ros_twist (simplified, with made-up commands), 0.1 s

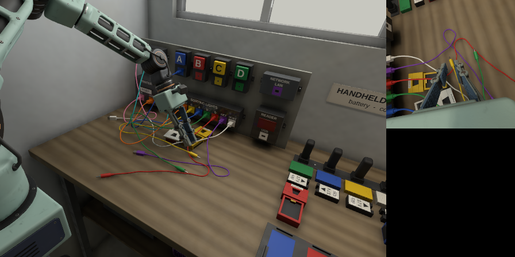R 558 -59 868, 1 -54 -84, -100 -2 0, 23. Base. Camera -11 -394 1307, 75 42 -52, 53 -84 8

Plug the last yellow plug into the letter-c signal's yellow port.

twist: {linear: {x: 0.006, y: -0.083, z: -0.046}, angular: {x: 0.22, y: 0.04, z: 0.43}}
gripper: {position: 0.019}
cmd_vel: {linear: {x: 0.000, y: 0.000}, angular: {z: 0.00}}
